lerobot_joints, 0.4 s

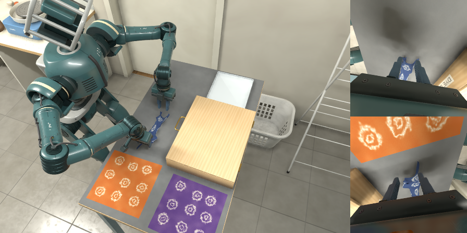R joints 102 46 -115 116 -83 60 -24, 397 -136 48, -1 22 -98, -100 0 1, 50. L joints 79 41 -88 115 -96 79 -17, 393 97 45, -1 -17 -98, 100 -1 -1, 33. Torso joints 350. Base. Camera 827 -661 1091, -27 55 -79, 92 38 -5
{"right_j1.pos": 102.1, "right_j2.pos": 46.0, "right_j3.pos": -114.9, "right_j4.pos": 116.2, "right_j5.pos": -83.5, "right_j6.pos": 60.3, "right_j7.pos": -23.8, "right_grip.pos": 45, "left_j1.pos": 79.1, "left_j2.pos": 40.8, "left_j3.pos": -87.8, "left_j4.pos": 114.8, "left_j5.pos": -96.3, "left_j6.pos": 79.4, "left_j7.pos": -16.8, "left_grip.pos": 30, "t1.pos": 349.8, "forward.pos": 0.0, "left.pos": 0.0, "turn_left.pos": 0.0}

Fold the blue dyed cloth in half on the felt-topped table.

{"right_j1.pos": 100.0, "right_j2.pos": 43.2, "right_j3.pos": -114.1, "right_j4.pos": 117.0, "right_j5.pos": -85.3, "right_j6.pos": 57.6, "right_j7.pos": -21.4, "right_grip.pos": 45, "left_j1.pos": 77.0, "left_j2.pos": 40.7, "left_j3.pos": -87.2, "left_j4.pos": 113.1, "left_j5.pos": -96.6, "left_j6.pos": 75.9, "left_j7.pos": -17.9, "left_grip.pos": 30, "t1.pos": 349.8, "forward.pos": 0.1, "left.pos": 0.0, "turn_left.pos": 0.0}
